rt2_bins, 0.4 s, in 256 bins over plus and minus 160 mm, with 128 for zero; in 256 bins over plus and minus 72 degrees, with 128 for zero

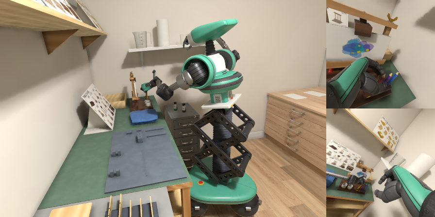R 363 -223 1244, 45 22 -86, 78 37 50, 9, tips 15 29 125, 15 64 126, 7 43 74, -10 40 66, -22 39 60. L 732 -94 897, 54 -62 -57, -75 -66 1, 23, tips 15 -28 125, 24 -66 126, 7 -66 126, -10 -40 61, -21 -39 56. Base. Camera -416 1211 1315, 56 -75 -34, -82 -57 -8

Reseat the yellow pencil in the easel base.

0 128 128 128 128 128 128 231 128 128 128 128 128 128 128 128 128 128 128 128 128 128 128 125 131 128 128 128 128 192 128 128 128 128 128 128 128 128 128 128 128 130 128 128 131 128 128 128
